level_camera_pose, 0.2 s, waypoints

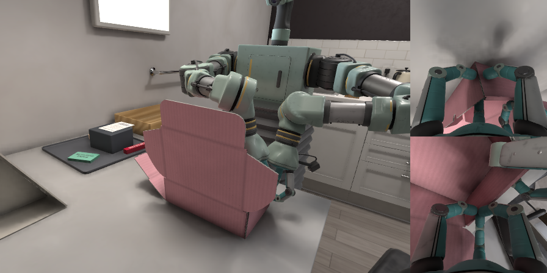R 126 309 462, 23 96 -17, 87 -28 -40, 3, tips 0 -11 133, 7 4 131, -6 6 131. L 179 354 536, -24 95 -21, 48 -7 -87, 13, tips 0 17 129, 11 -7 130, -12 -5 129. Base. Camera 381, 2 34 94, 100 -5 0
R532577365523596483587472460003t500500500i500500500m500500500 L545588384476595479548493413013t500500500i500500500m500500500 B500500500

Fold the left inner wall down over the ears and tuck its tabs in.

R532583366523596485587473459021i513509511m486499511 L545589384476595479548493412017t500502500i502498499m499498500
